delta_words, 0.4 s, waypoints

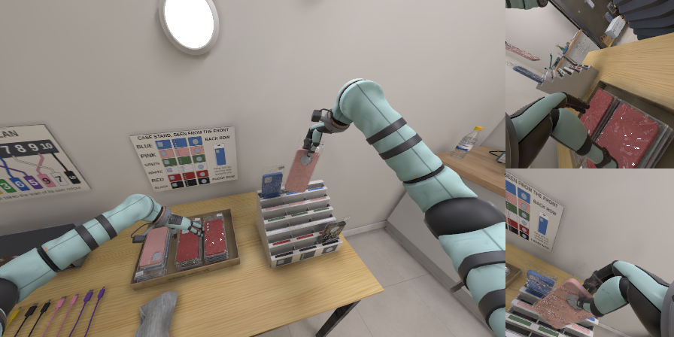R 175 263 469, -22 97 -8, -3 8 100, 6, tips 13 28 104, 20 47 105, 6 48 105. L -241 558 371, 4 99 13, -100 5 -8, 81, tips 13 11 103, 18 -89 104, 3 -89 105. Base. Head 6 32. Camera 675, 0 57 82, 100 0 0

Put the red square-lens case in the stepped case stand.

R right 99 down 32 away 29 tipaway 12 ccw 9 tipright 3 close 6t502513495i499493498m499494498 L left 15 down 26 away 15 tipnear 8 ccw 8t500500500i500500500m500500500 B500500500 E500501
